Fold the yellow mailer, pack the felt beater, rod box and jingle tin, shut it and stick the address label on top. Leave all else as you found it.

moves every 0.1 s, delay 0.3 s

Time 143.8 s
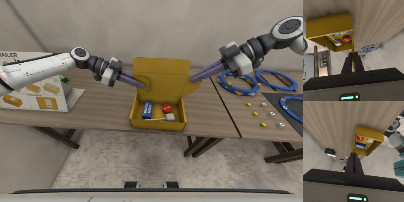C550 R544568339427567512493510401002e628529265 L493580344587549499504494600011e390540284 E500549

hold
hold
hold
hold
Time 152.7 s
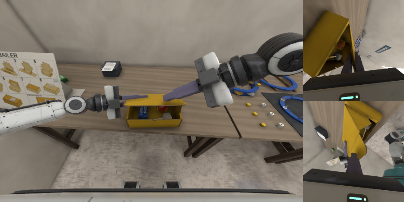C550 R512568309429567522514544411000e629526262 L496589331588527538500418558011e376556263 E500549

R500530501499500498500 L500500501498500500500
R500526507499500496500
R501522512499501495500 L500500501
R502517518502502495500e493497512 L500501500499500500500
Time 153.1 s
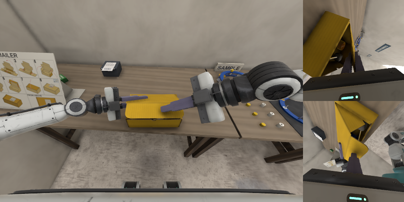C550 R511579306429566523513545412000e629530263 L496590330588526539500416555011e376558262 E500549

R502514519505502495500
R502512518506502496500 L500501499500500500500
R503511517506501498500 L500502498502500500500
R502509512504501499500 L500505497505500500500
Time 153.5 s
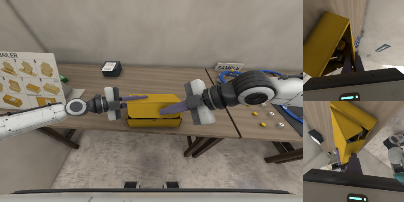C550 R511586310432569525515546413000e626529268 L496589331588525539500416554011e376558262 E500549

R503510507 L501506494507501500500
R502510501500501499500 L502507493508502501500
R502509498499501499500 L502508493509503501500
R502506493496501499500 L502508493509503501500
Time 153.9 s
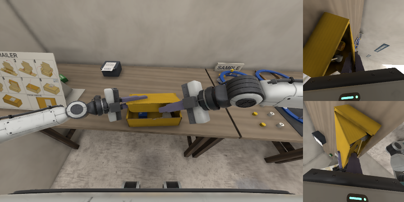C550 R511589314434569530515552416000e625531269 L495590331587522543499412548011e376562260 E500549

R501503491495501499500 L501508494509502501500
R501500495 L501507496507501500500
R501498501500500500500
hold
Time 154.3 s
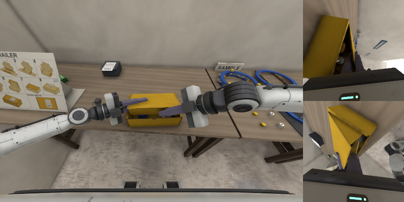C550 R511593311435571527515547413000e625532269 L496593330588517545500407536011e377571253 E500549

hold
R502501502497502501500 L501503497
R504504501492504502500 L501504497502502500500
R505507501490505501500
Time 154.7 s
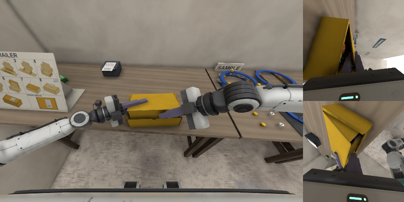C550 R511594309435572525516545412000e625532269 L495594329588515546500405532011e378574252 E500549

R506508501490504500500 L501503498501501501510
R504509501489504500500 L501503498500501501504
R503509502489504501500e496499505 L500503498500502500500
R502508502490504501500e497500504 L500503498501502500500
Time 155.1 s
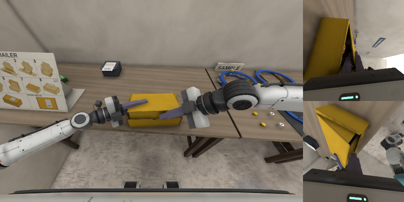C550 R512595309434573520511536407000e625532269 L496594329588514546500404529011e379576251 E500549

R502507502491504500500
R502507502493503499500 L500502500500500501500
R502507501 L498501499
L486499493500500500500
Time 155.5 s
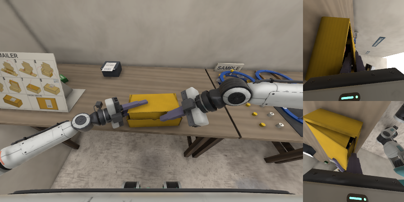C550 R512598309434574512506521403000e624533271 L496595329588513546500404527015e380579249 E500549

L473497487
L466496484
L465496483e487488463
L464496483e488485464
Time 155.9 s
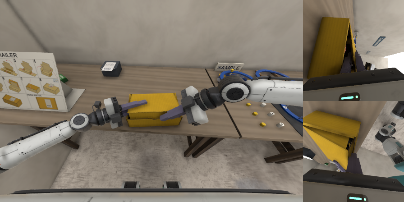C550 R512597309433574509504516401000e624533271 L494595327588514545501404527015e378577247 E500549

L466494484500501500484e488482469
L474484492502505501500e490483486
L484473501504510502500e495489504
L496468509504513503500e500497522
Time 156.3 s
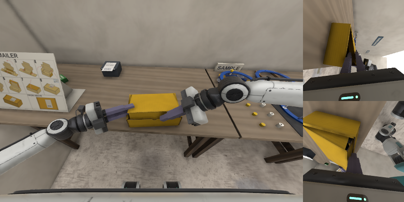C550 R512598309433574510504516401000e624533271 L477593319588513545501404527015e371571228 E500549

L507469514505515504500
L524480514505516504500
L537493511505516504500
L535506505504512503500
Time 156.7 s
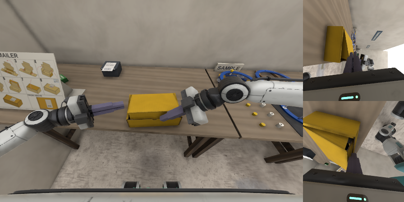C550 R512598309434574510504516401000e624533271 L472581320594515532508403521000e371569237 E500549

R503504500 L525517500503507502500
R504496496 L515525495
R507487490 L509526494
R512483481 L504516495
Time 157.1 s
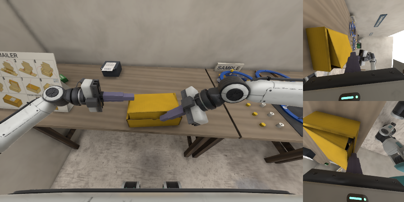C550 R512598309433574510504516401000e624533271 L484579323597518514516402513000e379576251 E500549

R514485476500500500500
R510492483
R503497494
hold
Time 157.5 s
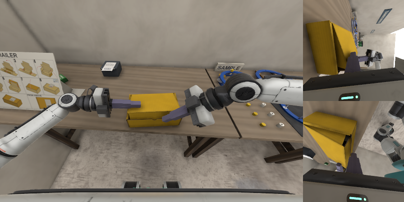C550 R516592302434575510503516401000e629531263 L489588321598518512517402511000e382581250 E500549

hold
hold
L500503499
L500505498
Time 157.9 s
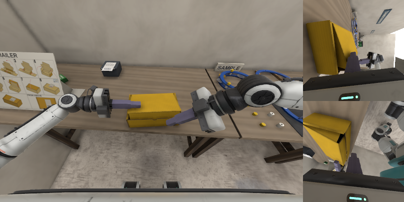C550 R517591299434575509504515401000e629531262 L489588321598518512517402511000e382581250 E500549

L500506497
L500505497
L500505498
L500506498
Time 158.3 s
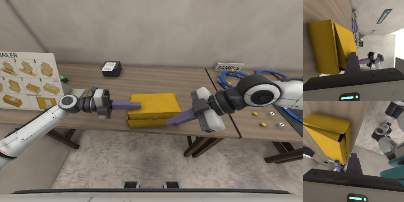C550 R517591299434575509504515401000e629531262 L489590320598518512517402511000e382581249 E500549

L500506498
L500506498
L500506498
L500506499
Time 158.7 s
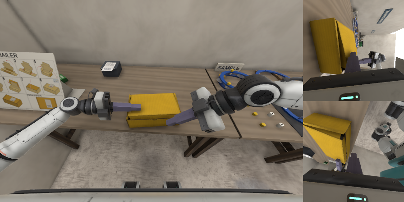C550 R517591300434575509504515401000e629531262 L489592320598518512517402511000e382582248 E500549

L500506499
L500506499
L500507499
L500507499
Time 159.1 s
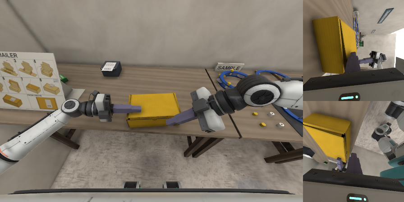C550 R517591300434575509504515401000e629531262 L489594319598518512517402511000e383583248 E500549

L500506499
L500505499
L500504499
hold
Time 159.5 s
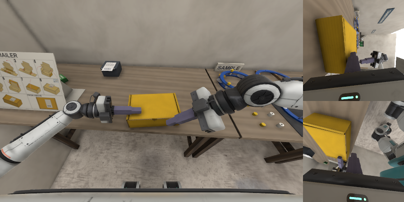C550 R517591300434575509504515401000e629531262 L489597319598518512517402511000e383584247 E500549

hold
R507497499502494497500 L498489501499499501524
R514493498504488494500 L496476503499497501500e488484503
R516491497505485493500 L491472509500491501500e484479497
